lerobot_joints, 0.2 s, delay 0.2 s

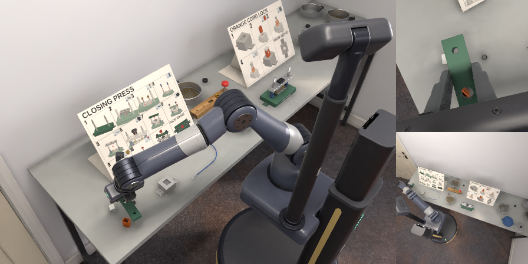R joints -69 52 52 -24 71 -95, 360 539 104, 40 -5 -92, -16 -99 -2, 29. Torso joints 436. Base. Camera -281 839 1060, 50 -50 -71, -71 -71 0
{"j1.pos": -68.9, "j2.pos": 51.8, "j3.pos": 52.2, "j4.pos": -24.2, "j5.pos": 71.3, "j6.pos": -94.7, "grip.pos": 27, "t1.pos": 435.8, "forward.pos": 0.0, "left.pos": 0.0, "turn_left.pos": 0.0}

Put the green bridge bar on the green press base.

{"j1.pos": -63.8, "j2.pos": 39.1, "j3.pos": 72.1, "j4.pos": -23.1, "j5.pos": 65.9, "j6.pos": -89.3, "grip.pos": 0, "t1.pos": 435.8, "forward.pos": -0.1, "left.pos": 0.1, "turn_left.pos": 0.0}
